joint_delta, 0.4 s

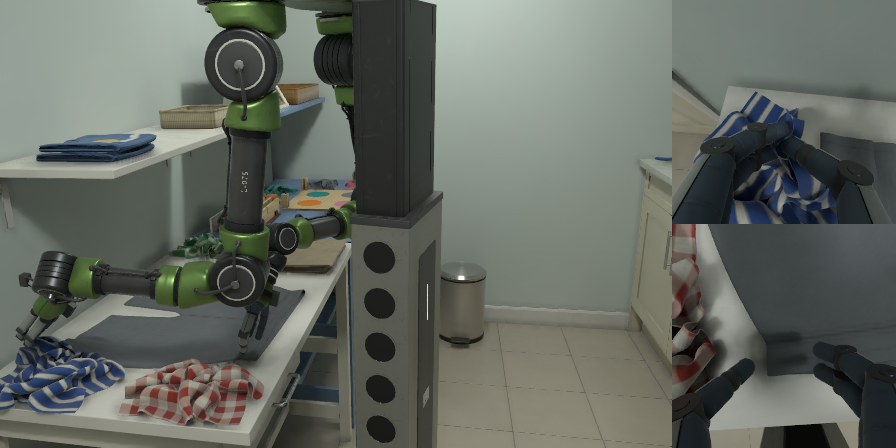R joints -70 -21 114 13 -53 138, 203 93 844, 25 5 -97, 22 -98 0, 56, tips 0 -37 145, 12 36 146, -12 36 146. L joints 23 0 97 49 -73 61, 585 334 897, 62 14 -77, 22 -97 0, 0, tips 0 4 141, 12 -5 143, -12 -9 145. Torso joints 698. Base. Camera -471 1099 1451, 39 -88 -28, -91 -40 -3

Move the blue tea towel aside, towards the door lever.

R500500500500500500501t500500500i500501500m500501500 L553428578516458468500t500485492i500512494m500515493 B500500500
